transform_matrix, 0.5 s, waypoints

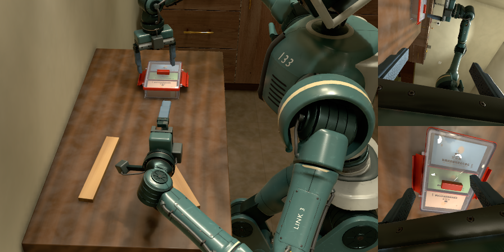R 465 -334 74, -5 0 -100, -89 -45 4, 98. L 379 81 150, 1 -100 1, 1 1 100, 110. Base. Camera 256 1009 849, 6 -80 -60, -100 -9 1
right matrix: 0.452 -0.891 -0.050 0.465 -0.892 -0.452 0.001 -0.334 -0.023 0.044 -0.999 0.074; gripper: 0.098
left matrix: 1.000 0.006 0.005 0.379 0.005 0.006 -1.000 0.081 -0.006 1.000 0.006 0.150; gripper: 0.110
base: 0.000 0.000 0.000

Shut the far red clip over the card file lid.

right matrix: 0.053 -0.996 -0.072 0.472 -0.999 -0.053 -0.003 -0.334 0.000 0.072 -0.997 0.072; gripper: 0.110
left matrix: 1.000 0.006 0.005 0.379 0.005 0.006 -1.000 0.082 -0.006 1.000 0.006 0.150
